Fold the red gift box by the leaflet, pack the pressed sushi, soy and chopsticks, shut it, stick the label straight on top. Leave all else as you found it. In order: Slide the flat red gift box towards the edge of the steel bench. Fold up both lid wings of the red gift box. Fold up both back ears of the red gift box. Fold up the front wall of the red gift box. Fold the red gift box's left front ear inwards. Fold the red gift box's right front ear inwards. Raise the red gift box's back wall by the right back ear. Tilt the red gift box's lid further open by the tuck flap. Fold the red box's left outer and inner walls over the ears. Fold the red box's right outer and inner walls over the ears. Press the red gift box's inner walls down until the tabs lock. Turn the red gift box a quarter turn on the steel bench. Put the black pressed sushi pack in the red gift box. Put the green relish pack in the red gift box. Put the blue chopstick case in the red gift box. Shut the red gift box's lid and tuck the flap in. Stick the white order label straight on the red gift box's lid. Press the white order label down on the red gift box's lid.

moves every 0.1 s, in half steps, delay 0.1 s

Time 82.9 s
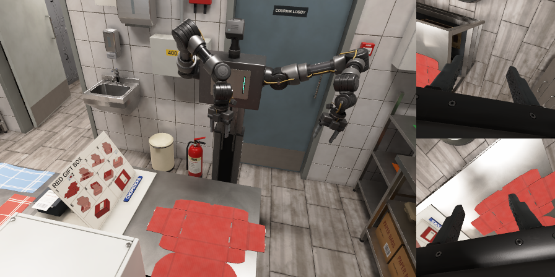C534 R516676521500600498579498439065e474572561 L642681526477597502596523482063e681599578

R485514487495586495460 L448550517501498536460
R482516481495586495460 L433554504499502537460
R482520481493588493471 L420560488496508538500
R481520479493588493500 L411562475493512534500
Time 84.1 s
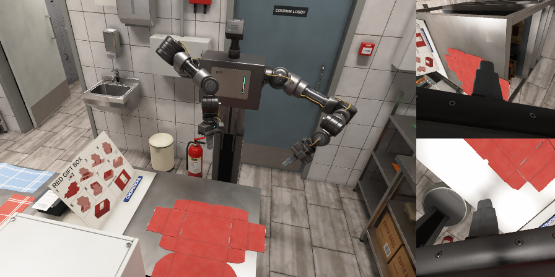C534 R504690509503598480426489434000e457587550 L596713510436577501567557453000e677661561

R470546463489584478500 L424556430471522488500e432536426
R467548460489584476500 L426558428468522484500e428530429
R465552458488582474500 L429558423463524481500
R462556457488582472500 L432560420460526476500
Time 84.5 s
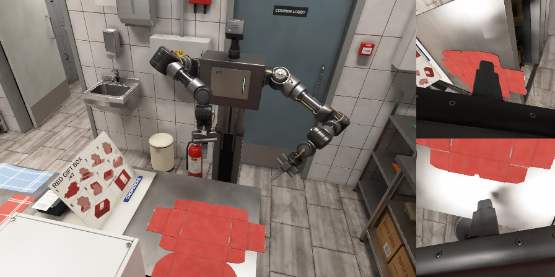C534 R499698502505596472403498477000e450597546 L582723498441580496563543435000e664669546

R462562453486582470500 L436560415457528472500
R461566449486580470500 L439558413457528468500
R460572447485580468500e469582488 L443554410454530467500
R458576445485580466500e470586492 L442550408452530463500
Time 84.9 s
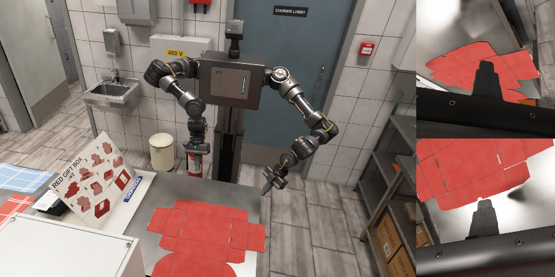C534 R491711492504592460409520536000e443611543 L568736480455587481551508415000e647675534

R455578442483578465500e471590496 L441544410449530461500
R451582439482576463500 L439540414449530460500
R445584434480578463500 L434532420451532459500
R443586432478576464500 L431526424453530459500
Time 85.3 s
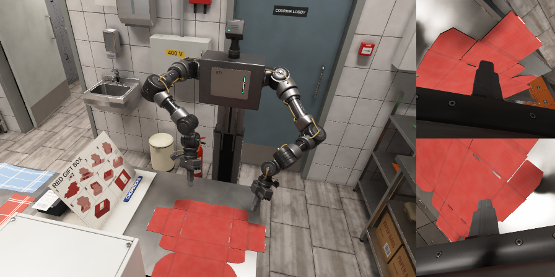C534 R482727480502586449446544572000e437629542 L556744463471587461529469410000e629677526

R440588427474576463500 L421522433452530457500
R436588425472572465500e499608515 L418520441452530457500
R442574436474560473500e513592512 L422516461462524463500
R456558454479544480500 L440512476472518473500
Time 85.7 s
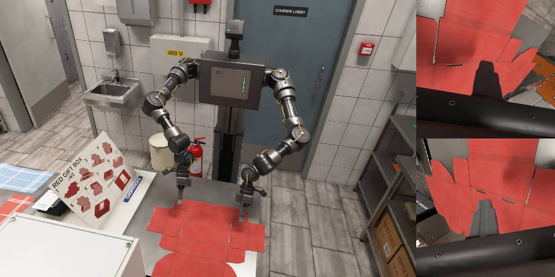C534 R472741468494579438491561579000e435650544 L543748451483580442502442419000e611678521

R478532474488524490500 L466508493485508485500
hold
R505496497 L500500502498500500500
hold
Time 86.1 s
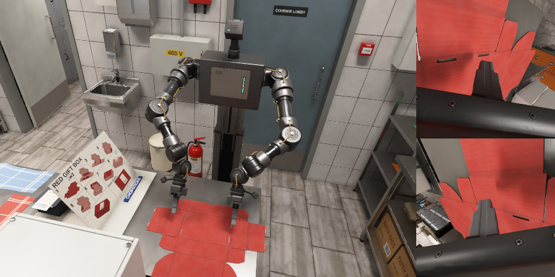C534 R466750462488574433513568572000e438660545 L534749448489573433487432428000e600678520

hold
hold
R500536500 L500536500
R500568500498500498500 L500568500
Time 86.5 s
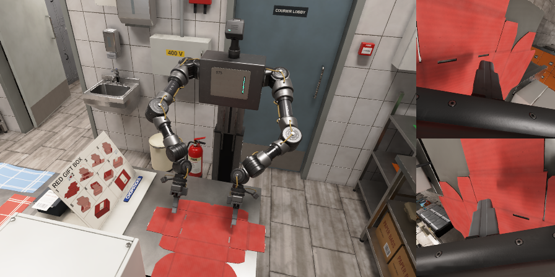C534 R466749462488573433512568572000e438660545 L534750448488573433487432428000e601678520

R502574502 L502574502
R500546500 L500546500
R501520506500500500500 L501520506
R502508520 L502508518
